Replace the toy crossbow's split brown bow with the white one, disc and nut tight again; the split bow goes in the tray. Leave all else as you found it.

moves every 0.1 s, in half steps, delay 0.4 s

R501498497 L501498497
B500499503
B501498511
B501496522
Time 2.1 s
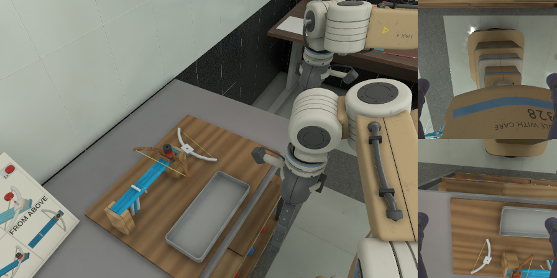C545 R554625396500600500448500415126t500426646i500574647e607568381 L532627326500600500552500585126t500575646i500426647e540568271

B502493534
B503490544
B504489553
B504488561
B504486569
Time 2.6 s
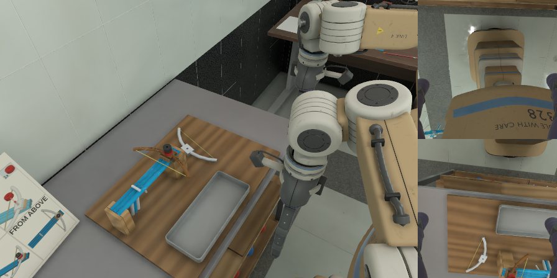C545 R549625395500600500453500412126t500426646i500574647e603568383 L531627323500600500547500588126t500575646i500426647e543568269

B505484574
L504498498 B506483579
B506483581
R502498499 B505484580
B505484579
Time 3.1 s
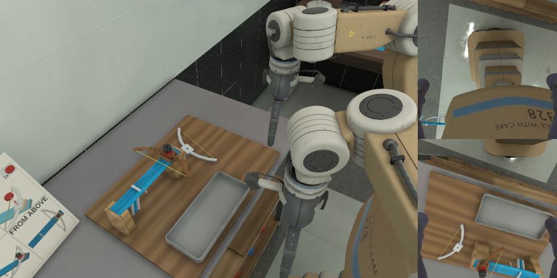C545 R531625388500600500474500403126t500426646i500574647e586568389 L530627314500600500526500597126t500575646i500426647e554568264

B506484577
B505485571
B504486567
B504488558
B504490549
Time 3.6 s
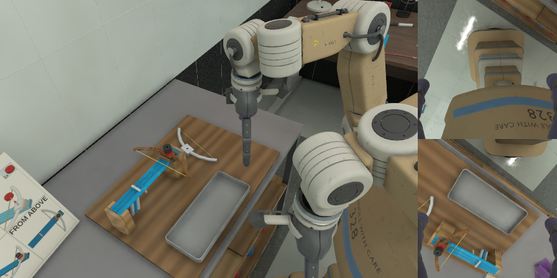C545 R511625374500600500503500400126t500426646i500574647e564568391 L531627303500600500497500600126t500575646i500426647e569568262

B503492540
B502494529
B501497516
hold
hold
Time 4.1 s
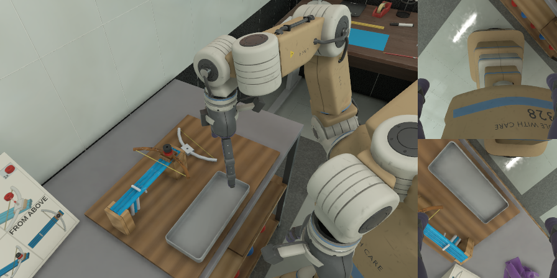C545 R500625360500600500524500403126t500426646i500574647e548568388 L534627295500600500476500597126t500575646i500426647e579568263

hold
hold
hold
R504490500e498494496 L504490500e503492501
R504478500e500482496 L504478500e509478500
